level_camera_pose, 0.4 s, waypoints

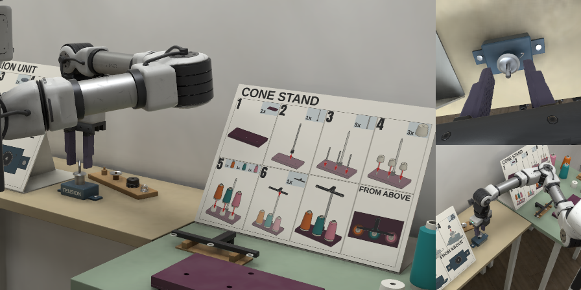R -288 401 1535, 0 100 1, 86 0 -51, 36. Camera 479, 1 23 97, 100 -4 0
R428600634500600501586500449036

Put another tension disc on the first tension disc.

R435593644500600501586501449039
